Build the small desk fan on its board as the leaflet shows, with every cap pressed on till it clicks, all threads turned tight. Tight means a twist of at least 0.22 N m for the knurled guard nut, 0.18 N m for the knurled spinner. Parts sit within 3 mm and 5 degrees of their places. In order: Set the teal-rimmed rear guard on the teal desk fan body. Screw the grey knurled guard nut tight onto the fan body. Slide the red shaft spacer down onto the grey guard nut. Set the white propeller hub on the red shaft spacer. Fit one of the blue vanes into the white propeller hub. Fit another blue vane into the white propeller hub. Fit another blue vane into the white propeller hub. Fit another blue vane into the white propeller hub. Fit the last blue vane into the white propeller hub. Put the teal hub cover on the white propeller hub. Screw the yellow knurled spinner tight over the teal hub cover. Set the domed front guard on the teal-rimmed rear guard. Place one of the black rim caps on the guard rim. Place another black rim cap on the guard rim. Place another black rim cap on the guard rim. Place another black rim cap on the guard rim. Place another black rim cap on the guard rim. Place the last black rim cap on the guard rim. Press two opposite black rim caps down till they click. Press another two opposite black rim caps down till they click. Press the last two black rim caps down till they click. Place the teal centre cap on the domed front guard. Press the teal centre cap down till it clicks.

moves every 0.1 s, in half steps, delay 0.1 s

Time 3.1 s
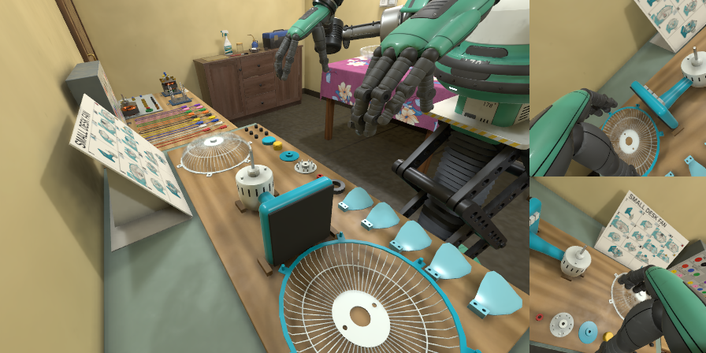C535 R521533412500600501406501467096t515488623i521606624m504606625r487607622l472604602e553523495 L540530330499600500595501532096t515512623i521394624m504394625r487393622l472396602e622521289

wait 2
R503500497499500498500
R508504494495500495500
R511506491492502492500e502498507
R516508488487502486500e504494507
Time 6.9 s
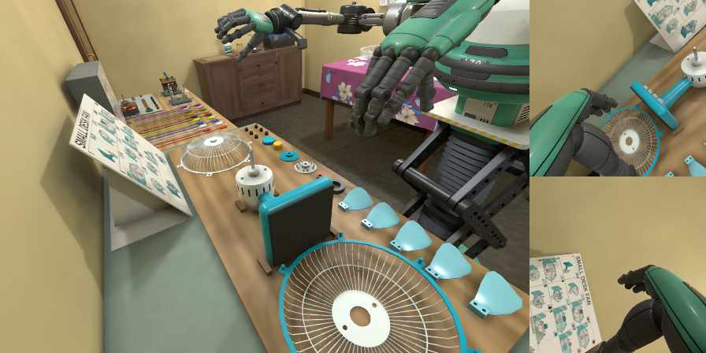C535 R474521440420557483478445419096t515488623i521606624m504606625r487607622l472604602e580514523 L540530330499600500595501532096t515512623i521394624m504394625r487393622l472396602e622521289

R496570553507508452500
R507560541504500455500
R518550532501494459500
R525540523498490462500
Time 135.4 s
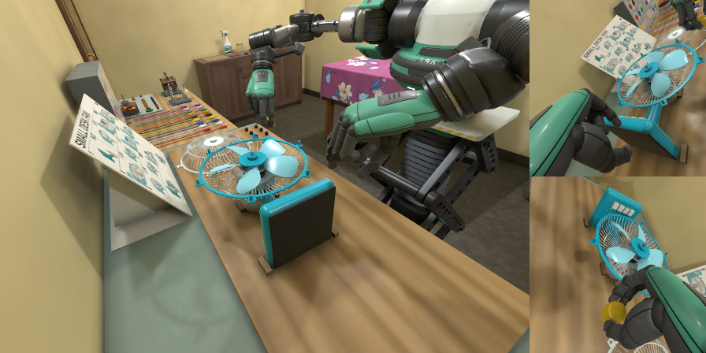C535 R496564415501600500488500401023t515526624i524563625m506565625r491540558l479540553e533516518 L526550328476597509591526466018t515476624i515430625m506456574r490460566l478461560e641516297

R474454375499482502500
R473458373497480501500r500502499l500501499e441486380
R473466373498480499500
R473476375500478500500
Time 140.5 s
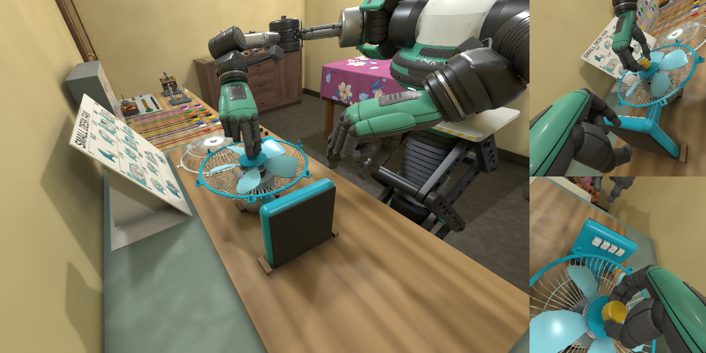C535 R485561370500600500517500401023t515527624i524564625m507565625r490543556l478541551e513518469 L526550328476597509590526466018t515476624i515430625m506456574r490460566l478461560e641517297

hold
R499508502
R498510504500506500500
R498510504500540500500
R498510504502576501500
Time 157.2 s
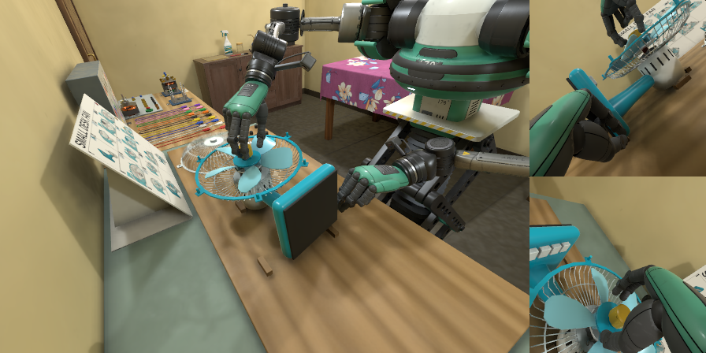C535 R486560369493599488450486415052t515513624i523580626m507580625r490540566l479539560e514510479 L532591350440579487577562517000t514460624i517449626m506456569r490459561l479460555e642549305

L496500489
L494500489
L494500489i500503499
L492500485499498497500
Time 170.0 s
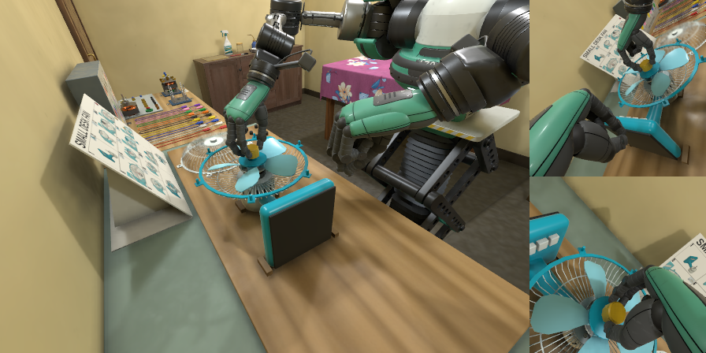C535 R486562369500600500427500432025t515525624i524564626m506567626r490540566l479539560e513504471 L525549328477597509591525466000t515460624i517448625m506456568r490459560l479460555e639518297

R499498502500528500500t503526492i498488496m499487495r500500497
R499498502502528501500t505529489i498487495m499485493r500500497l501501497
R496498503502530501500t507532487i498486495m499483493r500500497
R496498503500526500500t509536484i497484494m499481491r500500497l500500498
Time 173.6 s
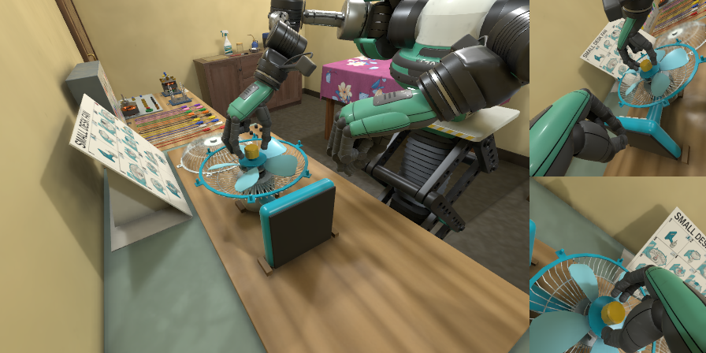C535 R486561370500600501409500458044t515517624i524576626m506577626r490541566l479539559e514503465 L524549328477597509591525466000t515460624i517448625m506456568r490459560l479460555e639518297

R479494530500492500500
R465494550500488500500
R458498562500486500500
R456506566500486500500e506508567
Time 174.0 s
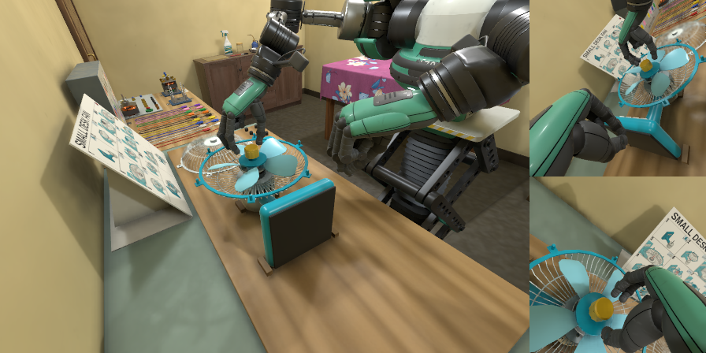C535 R482560375500600501411500454044t515517624i524576626m506577626r490541566l479539559e514504471 L525549328477597509591525466000t515460624i517448625m506456568r490459560l479460555e639518297

R459512558500488500500e508504554
R473520538500492500500e505508536
R488522516500496500500
R498518504
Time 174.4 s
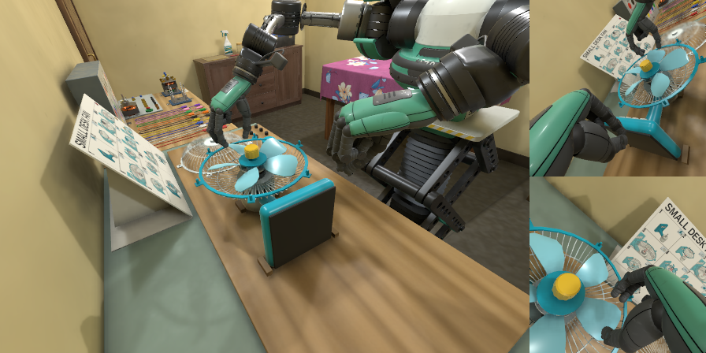C535 R474562386500600501416500446044t515517624i524576626m506577626r490541566l479539559e515505482 L524549328477597509591525466000t515460624i517448625m506456568r490459560l479460555e639518297

hold
hold
hold
R502500501
R505502503 Li500502499
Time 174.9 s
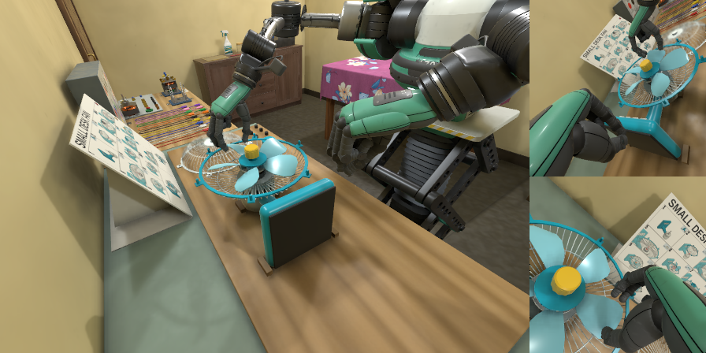C535 R473565387500600501416500446044t515517624i524576626m506577626r490541566l479539559e515506483 L524549328477597509591525466000t515460624i517448625m506456568r490459560l479460555e639518297

R508502506
R510500507
R508498506
R508498506
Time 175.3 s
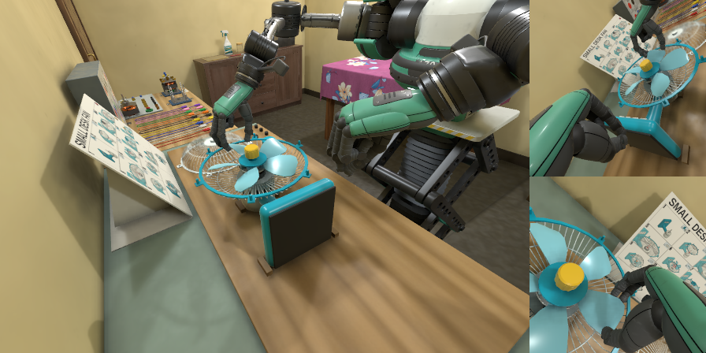C535 R475565388500600501416500446044t515517624i524577626m506577626r490541566l479539559e515507484 L524549328477597509591525466000t515460624i517448625m506456568r490459560l479460555e639518297

R507500503
Ri499498499m500498499
Ri499497499m500497499
hold
Ri500496499m500496499 Li500503499
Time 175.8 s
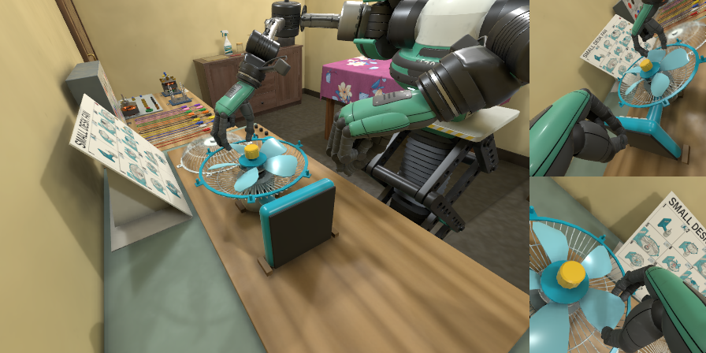C535 R476565388500600501416500446046t515517624i524578625m506578626r490541566l479539559e515507485 L524549328477597509591525466000t515460624i517448625m506456568r490459560l479460555e639518297

R504498502
R505498503i500496500m500496499
R505498503
R507498503i499496500
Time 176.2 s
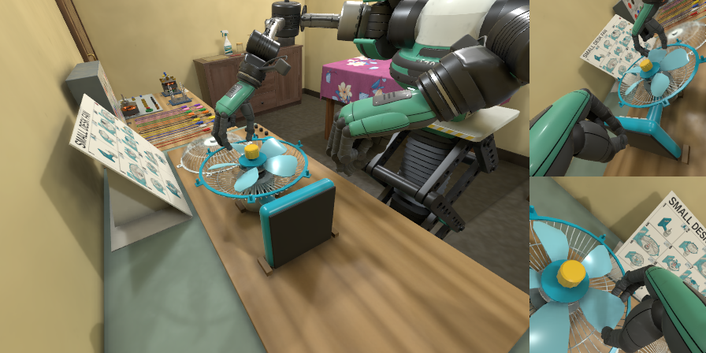C535 R476565389500600501416500446045t515517624i524577625m506577625r490541566l479539559e515507485 L524549328477597509591525466000t515460624i517448625m506456568r490459560l479460555e639518297

Rm500496500
Ri499495500
hold
hold
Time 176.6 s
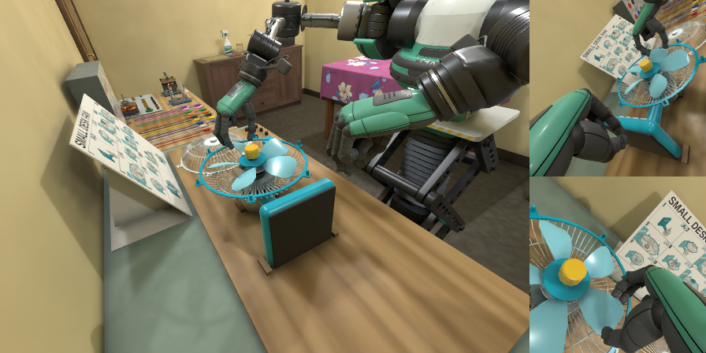C535 R477565389500600501416500446042t515517624i523575625m506574625r490541566l479539559e515507485 L524549328477597509591525466000t515460624i517448625m506456568r490459560l479460555e639518297

Rm500502500
Ri501500500
Rm500502500
Rm500501500
Ri500501499m500501500
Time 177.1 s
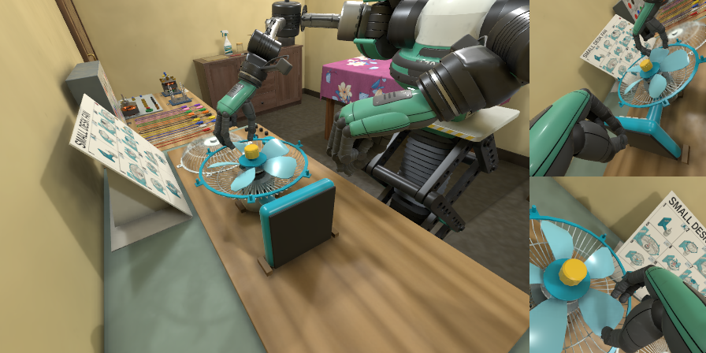C535 R477565389500600501416500446042t515517624i524574626m506576625r490541566l479539559e515507485 L524549328477597509591525466000t515460624i517448625m506456568r490459560l479460555e639518297

hold
Ri500501500
hold
Ri500501501
Rt500499500i500502500m500502500
Rt500493500i500507500m500507500
Rt500488500i500512500m500512500
hold
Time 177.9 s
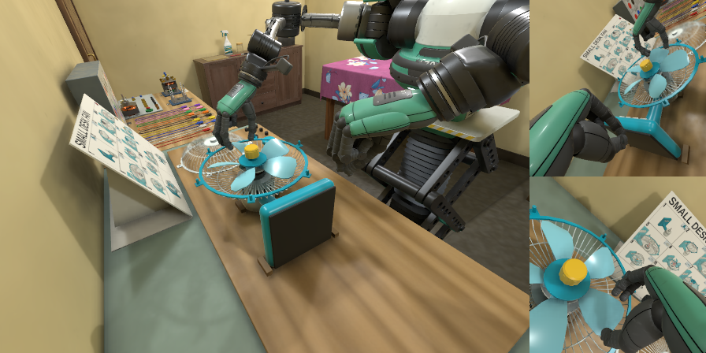C535 R477565389500600501416500446052t515514625i524580625m506581625r490541566l479539559e515507485 L524549328477597509591525466000t515460624i517448625m506456568r490459560l479460555e639518297

hold
hold
hold
R501500498
R502502496
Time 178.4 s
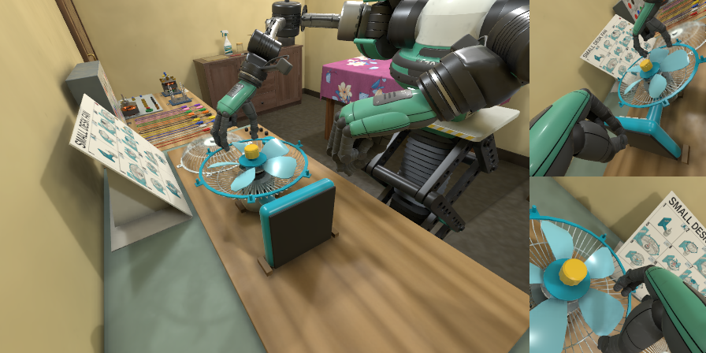C535 R477565389500600501416500446068t515505624i524588626m506588625r490541566l479539559e515507485 L524549328477597509591525466000t515460624i517448625m506456568r490459560l479460555e639518297

R503504495500504500500
R505502494500510500500
R505502494498514499500
R504502495498514499500
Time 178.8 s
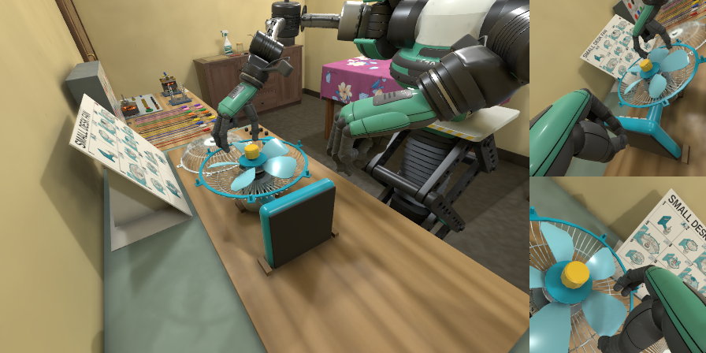C535 R477566388500600501414500449068t515505624i524588626m506588625r490541566l479539559e515507484 L524549328477597509591525466000t515460624i517448625m506456568r490459560l479460555e639518297

R504510497500510500500
R503516499
R502520501
R499518502 Li501504499
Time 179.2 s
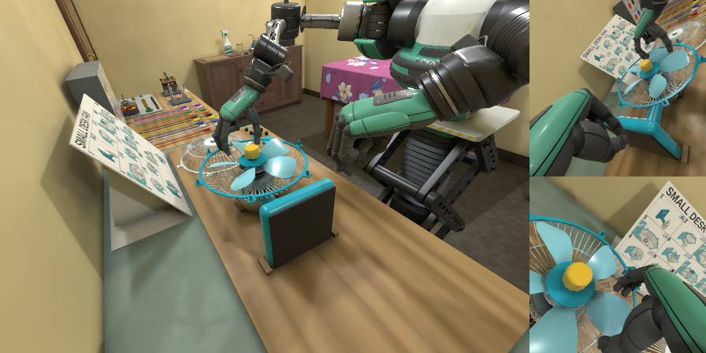C535 R478568387500600500411500455068t515505624i524588626m506588625r490541566l479539559e514507482 L524549328477597509591525466000t515460624i517448625m506456568r490459560l479460555e639518297

R499512502
hold
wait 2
R500498500
R496498498 Li500503499
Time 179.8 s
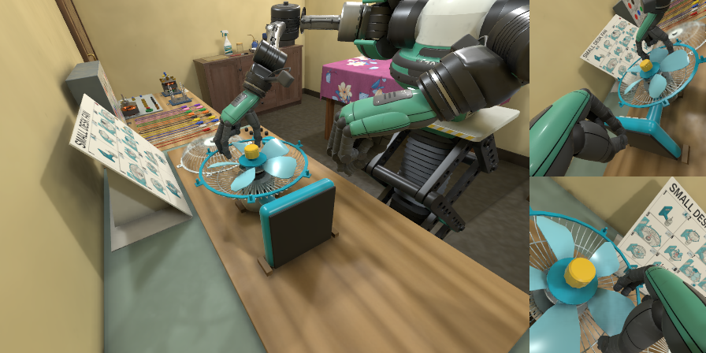C535 R478570387500600500411500455068t515505624i524588626m506588625r490541566l479539559e514509482 L524549328477597509591525466000t515460624i517448625m506456568r490459560l479460555e639518297

R493498497
R493500497
R495500497
R495500497
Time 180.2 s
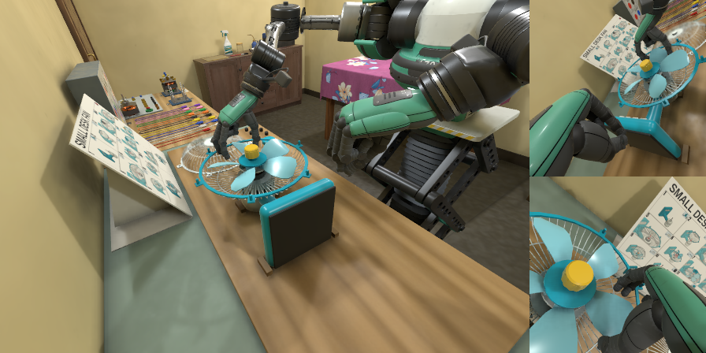C535 R477570387500600501411500455068t515505624i524588626m506588625r490541566l479539559e514509481 L524549328477597509591525466000t515460624i517448625m506456568r490459560l479460555e639518297

hold
R496500498
hold
hold
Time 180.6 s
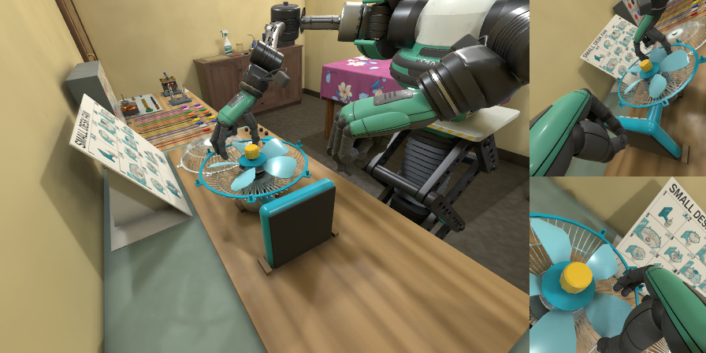C535 R476570387500600501411500455070t515503624i524588626m506588625r490541566l479539559e514509481 L525549328477597509591525466000t515460624i517448625m506456568r490459560l479460555e639518297

Rt501503500
Rt501504500
R496500498
R495500497t500504500
R495498497t500505500
hold
Rt500507501
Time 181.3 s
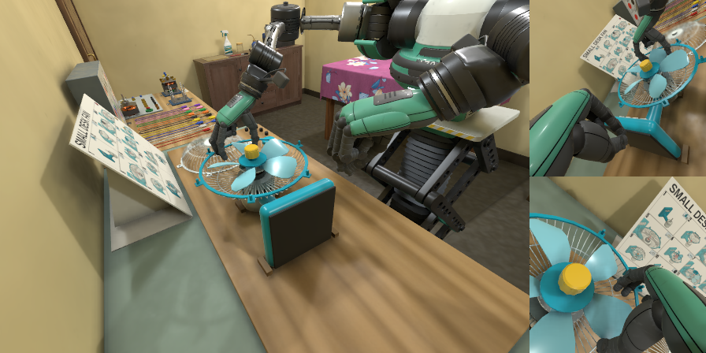C535 R475570386500600501411501455071t515502624i524588626m506588625r490541566l479539559e514509480 L525549328477597509591525466000t515460624i517448625m506456568r490459560l479460555e639518297

R498500499t500508501
R502500501498500504500
R510502507495502511500t500509501e503496512
R517502510491504520500t501509500
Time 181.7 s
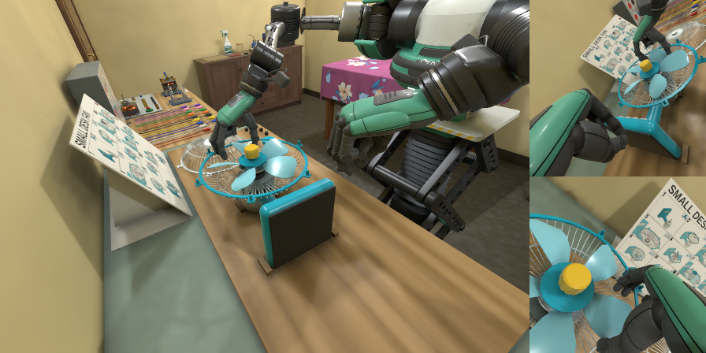C535 R476570386499600500411499455070t515503624i524588626m506588625r490541566l479539559e514509481 L525549328477597509591525466000t515460624i517448625m506456568r490459560l479460555e639518297

R518500513486506529500
R516494512485508533500
R512492508485508533500t500501500
R509490504486506529500t499497500
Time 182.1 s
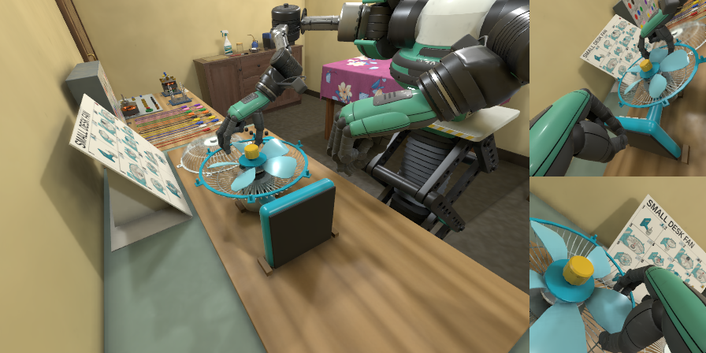C535 R478569388478597491411477460062t516511624i524588626m506589625r490541566l479539559e515510486 L524549328477597509591525466000t515460624i517448625m506456568r490459560l479460555e639518297

R507492503489504524500t499495500
R505494503492504516500t499495500
Rt500497500
R499500502499500502500 Li501503499
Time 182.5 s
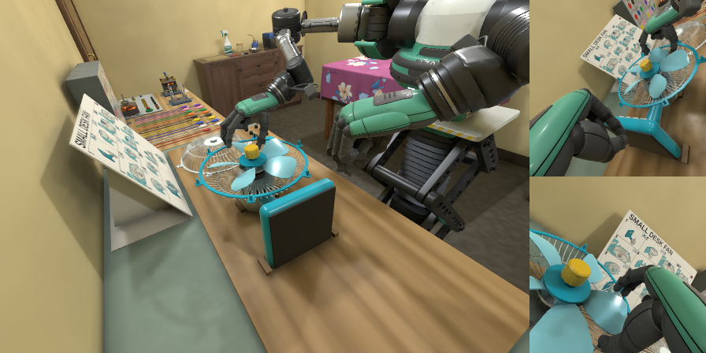C535 R479568389464592485415461465067t515506624i524588626m506589625r490541566l479539559e516513488 L524549328477597509591525466000t515460624i517448625m506456568r490459560l479460555e639518297

R500500500
hold
Rt500504500i500496500m500495500
R500502500t500510500i500491500m500490500
Rt500512500i500489500m500488500
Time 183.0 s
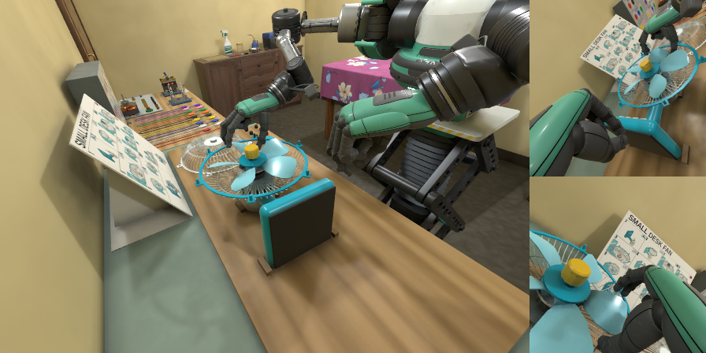C535 R479568389464592485415461465066t515506624i524587626m506588625r490541566l479539559e516513488 L524549328477597509591525466000t515460624i517448625m506456568r490459560l479460555e639518297

R500504500t500511500i500489500m500489500
Rt500501500i500501500m500499500
Rt500506500i499501500m500498499r500500498l500501498
Rt500507499r500500497l501500497
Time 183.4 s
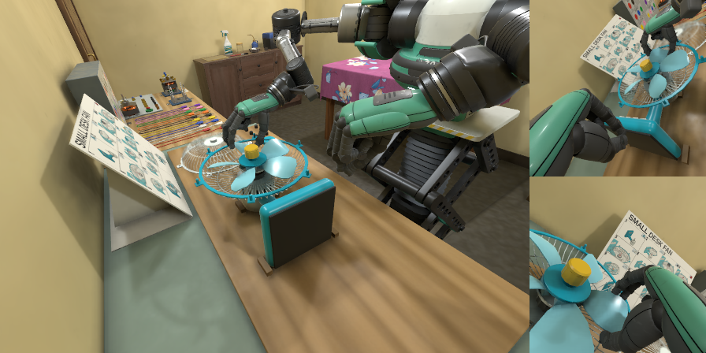C535 R479568389464592485415461465054t515512625i524580626m506581626r490541566l479539559e516513488 L525549328477597509591525466000t515460624i517448625m506456568r490459560l479460555e639518297

Rt500509499i500496499m500494499l501501497
Ri500495499m500493499r500500497l501501498
Rr500500497l500500498
Rl500500498
R499500502500498500500r500500497l500500498
R497500501500494500500
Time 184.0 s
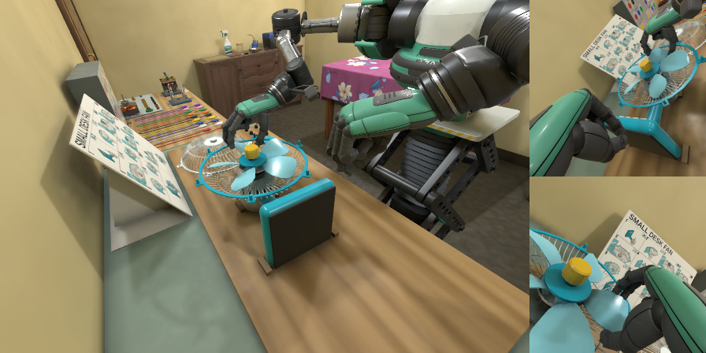C535 R479568389464592485415461465052t515513624i524580625m506581625r490541561l479540555e516513488 L524549328477597509591525466000t515460624i517448625m506456568r490459560l479460555e639518297

R496500500499488502500r500501497l500501498e504492511
R494498499499486502500
R494498499500488500500
R495498497500492500500t498509499i500497500r499501499l500501498
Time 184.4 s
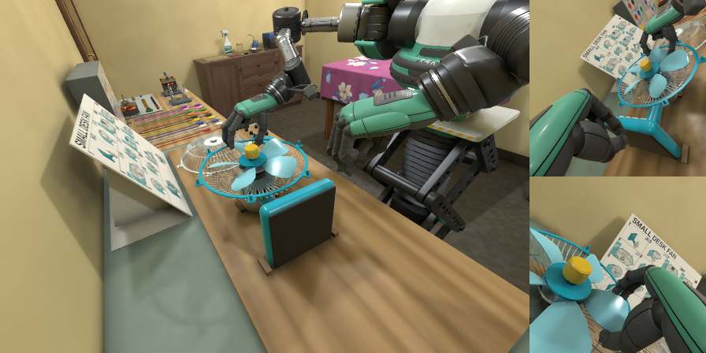C535 R478568389465592483417461460052t517512624i524579625m506580625r490541557l479541552e516512490 L525549328477597509591525466000t515460624i517448625m506456568r490459560l479460555e639518297

hold
R498500499
Rm500496499r500501499
hold
R498500499500496500500
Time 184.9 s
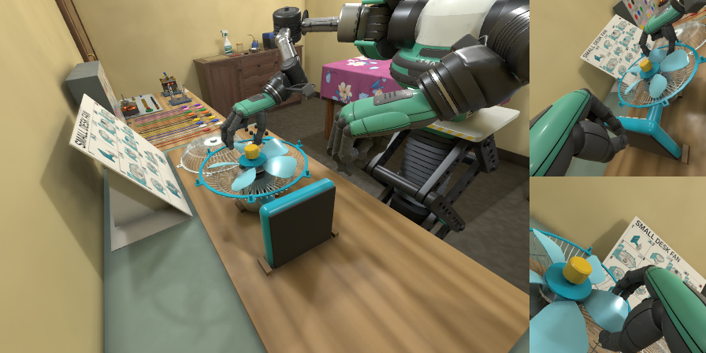C535 R478568388466592482419461457052t516512624i524579625m506580625r490542556l478542551e517512491 L525549328477597509591525466000t515460624i517448625m506456568r490459560l479460555e639518297

R496500500500492500500
R494500499500490500500
R495500497500492500500t497510499
hold
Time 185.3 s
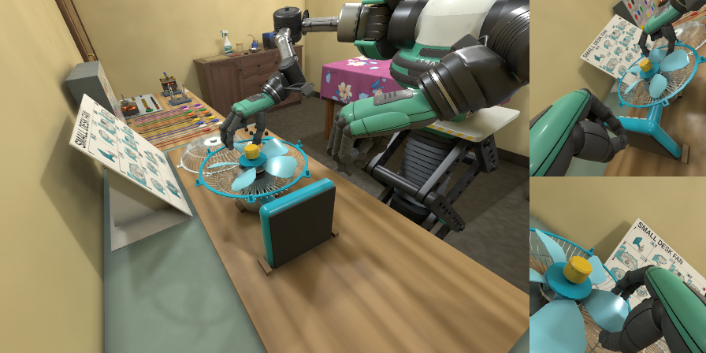C535 R477568388467592480420461454052t516512624i524579625m506580625r490543556l478542550e517512492 L525549328477597509591525466000t515460624i517448625m506456568r490459560l479460555e639518297

hold
hold
R501498503t499508500i500498500
Rt499503500i500499500m500498500
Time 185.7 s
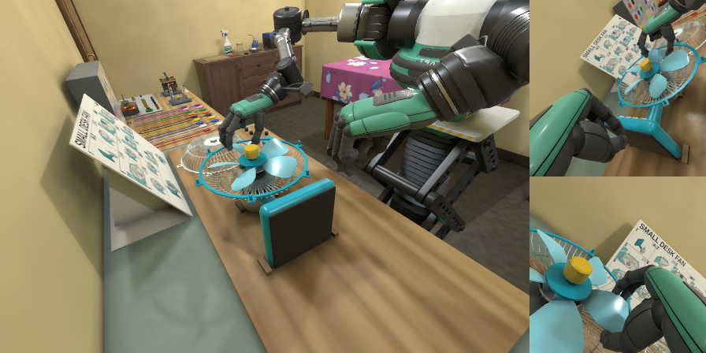C535 R477568388467592480421461452052t515512624i524579625m506580625r490543556l478542550e517512493 L524549328477597509591525466000t515460624i517448625m506456568r490459560l479460555e639518297

Rt500499500i500501500m500501500
R500498500
Rt500498500i500502500m500502500
Rt500498500i500502500m500502500
Rt499496500i500505500m500504500
R502494501t500495500i500506500m500505500r500497503l500499501
R506482505t500497500r500498506l501498505
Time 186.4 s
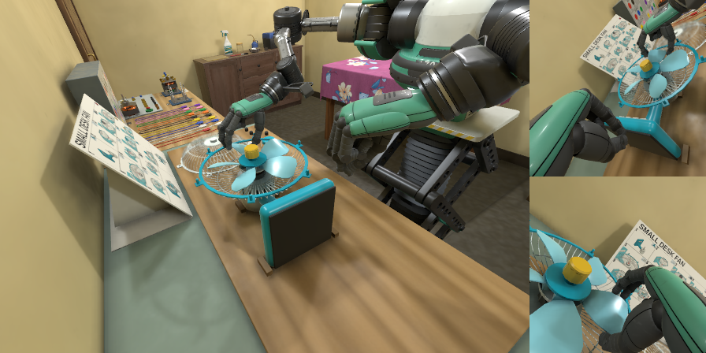C535 R477568388467592479421461452059t515509624i524583625m506584625r490543556l478542550e517512493 L524549328477597509591525466000t515460624i517448625m506456568r490459560l479460555e639518297

R512468508r500499505l500498504
R514464509r500500503l501499506
R513470506500498500500r500500502
Rr500500502l501500504
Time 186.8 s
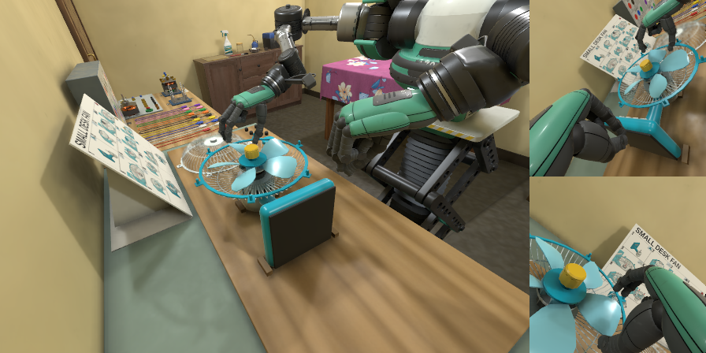C535 R479563389467592479421461452066t515506624i524587625m506588625r490541561l478540555e518510495 L524549328477597509591525466000t515460624i517448625m506456568r490459560l479460555e639518297

R502496501r500500502l500500502
Rr500500502
Rr500500502
Ri500501500
Rt500497500i498504500m499492498
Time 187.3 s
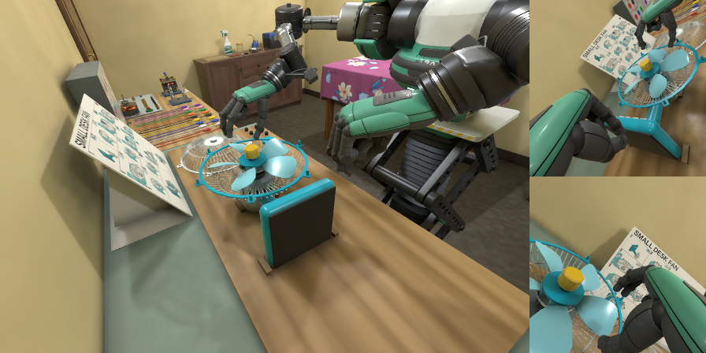C535 R480561390467592479422461452066t515506624i524587625m506588625r490540565l479539559e519510496 L524549328477597509591525466000t515460624i517448625m506456568r490459560l479460555e639518297

Rt500491500i496510500m499477488
Rt500486499i494514499m499460466
Rt500486498i493513498m500468459r500500501
Ri495508498m501483465
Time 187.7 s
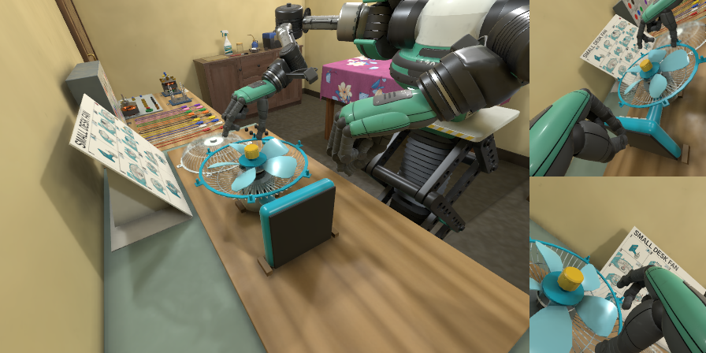C535 R480561390467592479422461452066t515495624i519600625m505553601r490540565l479539559e519510496 L524549328477597509591525466000t515460624i517448625m506456568r490459560l479460555e639518297

Rt500495499
Rt500498500m501498493
hold
Rm500500499
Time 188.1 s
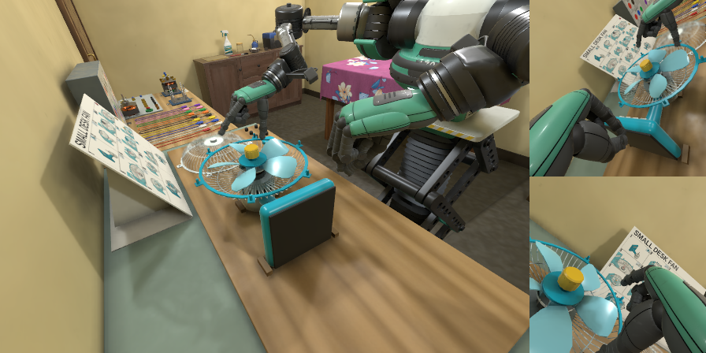C535 R480561390467592479422461452072t515488623i515605623m506544575r490540566l479539559e519510496 L524549328477597509591525466000t515460624i517448625m506456568r490459560l479460555e639518297

R495502506501498498500t500510502i500489502
R482506525504492495500t500515502i500484500
R465514550508482493500t500515499i500484495
R449522576510474487500t500511494i500487487e535496563
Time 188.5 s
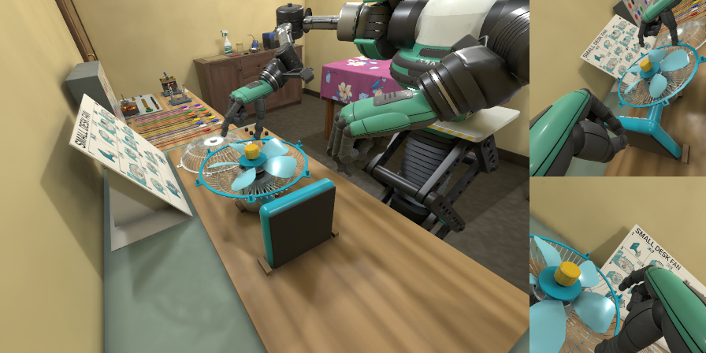C535 R477562393470593480423464448053t515499625i515591624m506544575r490540566l479539559e519510498 L525549328477597509591525466000t515460624i517448625m506456568r490459560l479460555e639518297

R438524590512468484500t500510487i501488484
R437524592514468484500t500510484i501489489
R440524587513468486500t501510488i501492495
R441522583515468487500t501505494i501497499
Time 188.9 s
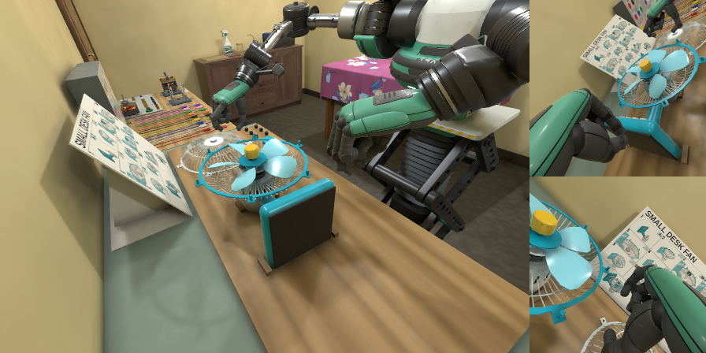C535 R466567411483597483433476430030t516514610i516575608m506544575r490540566l479539559e526509509 L525549328477597509591525466000t515460624i517448625m506456568r490459560l479460555e639517297

R441524583515466487500t500503498i500498500
R442530586517466488500t500504499i500500501
R441532587519464489500t500503499i500497499m500500499r500500499
R451532572518466491500t501502500i500499500m500500499r500499500
